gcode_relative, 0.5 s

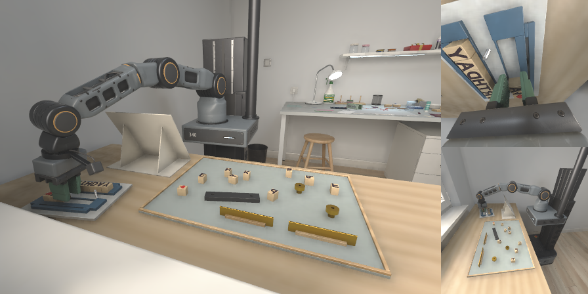R 688 -152 40, 3 -14 -99, 98 19 0, 23. Base. Camera 996 361 312, -89 -31 -33, -32 95 -1

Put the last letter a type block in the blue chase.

G91 G1 X0.1 Y-0.1 Z-5.7 A-0.1 B-0.1 C0.0 S37.9
